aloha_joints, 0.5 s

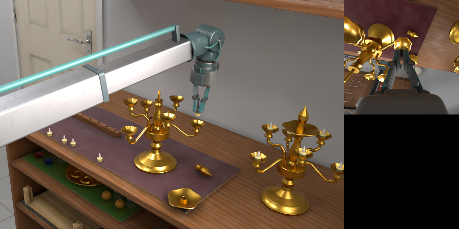R joints 9 101 267 267 2 -102 -23, 1011 -146 241, -2 4 -100, 25 -97 -4, 6. Torso joints 615. Base. Camera 54 -784 721, 72 56 -41, 64 -77 7
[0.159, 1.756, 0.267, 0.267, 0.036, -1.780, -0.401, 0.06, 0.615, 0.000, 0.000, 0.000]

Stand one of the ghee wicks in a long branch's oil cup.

[0.159, 1.734, 0.265, 0.265, 0.035, -1.757, -0.402, 0.07, 0.615, 0.000, 0.000, 0.000]
